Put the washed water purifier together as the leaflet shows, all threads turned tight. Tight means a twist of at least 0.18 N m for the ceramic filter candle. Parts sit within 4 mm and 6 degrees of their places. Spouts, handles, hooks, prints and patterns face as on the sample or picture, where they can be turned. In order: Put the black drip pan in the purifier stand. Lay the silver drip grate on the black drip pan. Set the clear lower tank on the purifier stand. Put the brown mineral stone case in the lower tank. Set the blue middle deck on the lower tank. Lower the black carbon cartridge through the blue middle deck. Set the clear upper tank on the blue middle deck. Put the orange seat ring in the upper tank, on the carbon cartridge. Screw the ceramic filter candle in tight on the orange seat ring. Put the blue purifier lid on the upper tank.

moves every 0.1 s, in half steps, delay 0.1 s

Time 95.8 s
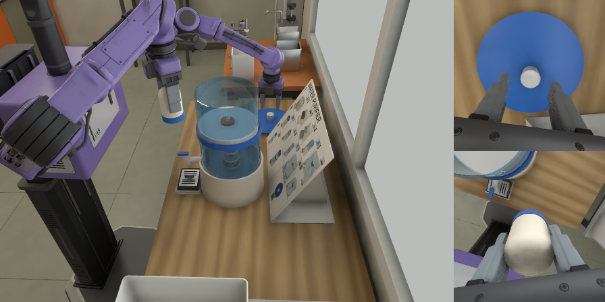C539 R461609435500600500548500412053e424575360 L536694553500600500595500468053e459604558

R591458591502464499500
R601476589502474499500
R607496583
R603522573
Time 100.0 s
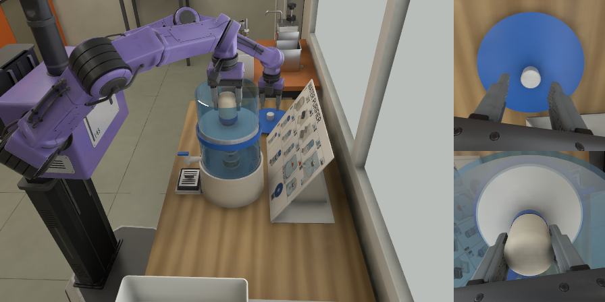C539 R494634463500600500402500522053e435569403 L536694554500600500595500468053e459604558

R501504497500640500500
R502504499500640500500
R502504499500640500500
R500502500500640500500e474486544
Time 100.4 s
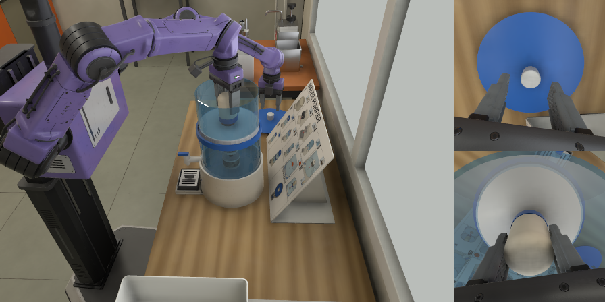C539 R494634463500600500449500586053e430564410 L536694553500600500595500468053e459604558

R502502499500640500500e483492528
R502502499500642500500e493496514
R502502499500642500500e499500506
R502502499500642500500e502500499
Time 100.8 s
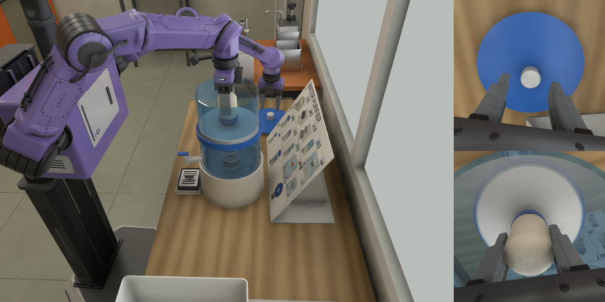C539 R494634463500600500527500596053e427562416 L536694553500600500595500468053e459604558

R502502499500616500500e502502499
R502502499500572500500
R500502500500532500500
R500502500500510500500
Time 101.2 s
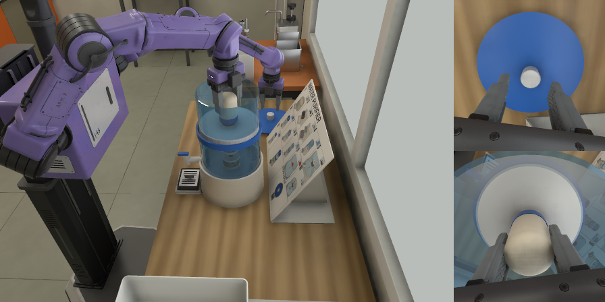C539 R494634463500600500583500556053e427562416 L536694553500600500595500468053e459604558

hold
hold
R500504500500500500521
hold
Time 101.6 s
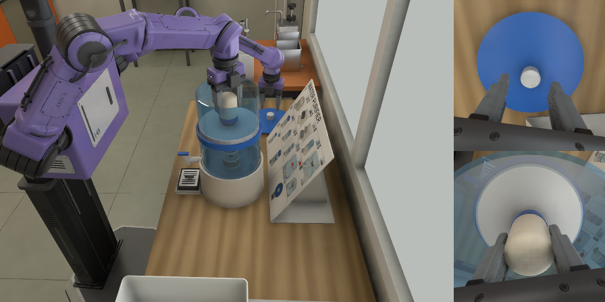C539 R494634463500600500584500554054e427562416 L536694553500600500595500468053e459604558

hold
hold
R500498500500492500500
R500498500500454500500
